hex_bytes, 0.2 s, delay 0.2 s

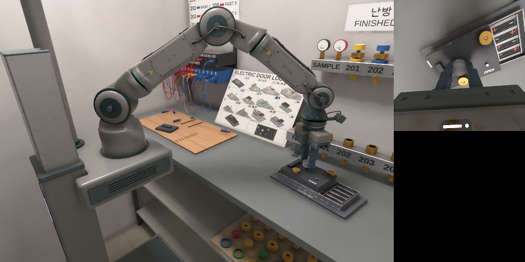R 346 431 702, 0 100 0, 24 0 -97, 27. Base. Camera 511, -2 40 92, 100 5 0

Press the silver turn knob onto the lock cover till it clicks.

7FE802843800800800D38800800800
